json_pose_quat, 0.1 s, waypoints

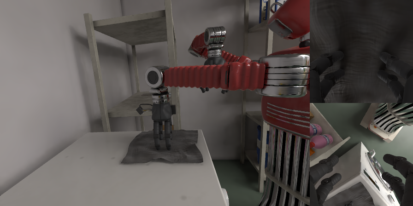R 362 -158 1007, 0 -1 -100, -54 84 -1, 76, tips 18 -46 146, 18 46 147, -18 46 147, -18 -46 147. L 658 -23 866, 0 0 -100, -37 -93 0, 61, tips 18 39 147, 18 -39 147, -18 -39 147, -18 38 147. Camera 790 500 1130, -20 -96 -21, -97 22 -9
{"right": {"position": [0.362, -0.158, 1.007], "rotation": [0.000, -0.283, 0.959, -0.004], "gripper": 0.076, "thumb": [0.018, -0.046, 0.146], "index": [0.018, 0.046, 0.147], "middle": [-0.018, 0.046, 0.147], "ring": [-0.018, -0.046, 0.147]}, "left": {"position": [0.658, -0.023, 0.866], "rotation": [0.002, -0.982, 0.188, 0.000], "gripper": 0.061, "thumb": [0.018, 0.039, 0.147], "index": [0.018, -0.039, 0.147], "middle": [-0.018, -0.039, 0.147], "ring": [-0.018, 0.038, 0.147]}}

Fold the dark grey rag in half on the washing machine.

{"right": {"thumb": [0.018, -0.045, 0.147], "ring": [-0.018, -0.047, 0.147]}, "left": {"position": [0.658, -0.024, 0.862], "rotation": [0.001, -0.982, 0.188, -0.002], "ring": [-0.018, 0.039, 0.147]}}
